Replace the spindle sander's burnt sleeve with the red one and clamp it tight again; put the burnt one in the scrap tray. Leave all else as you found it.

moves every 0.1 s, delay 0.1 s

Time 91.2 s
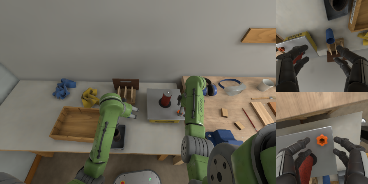C553 R571682350500600499481499402057t519464646i518537646m482537647r482463647e554624276 L486654334515590542406500534072t519544646i518456646m482456646r482544646e455644250

R500516499t500504500i500496500m500496500r500504500
R499513499t500508499i500490499m500489499r500511499
R499508499t500501500i500499500m500499500r500501500
Rt500502500i500497500m500496500r500504500
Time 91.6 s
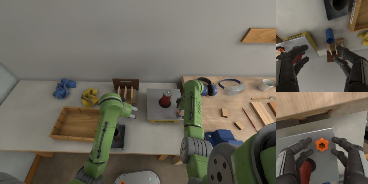C553 R571689350500600499480499402046t519469646i518531646m482531646r482469646e554627275 L486654334515590542406500534072t519544646i518456646m482456646r482544646e454644250

Rt500499501i500502501m500503501r500497501
hold
Rt500501500i500499500m500499500r500502500
Rt500505500i500495500m500495500r500505500
hold
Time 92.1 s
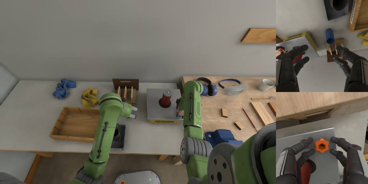C553 R571690350500600499481500402043t519470646i518529646m482529647r482471647e554627275 L486654334515590542406500534072t519544646i518456646m482456646r482544646e455644250

Rt500505500i500495500m500495500r500505500
Rt500505500i500495500m500495500r500505500
Rt500505500i500495500m500495500r500505500
Rt500505500i500496500m500495500r500505500
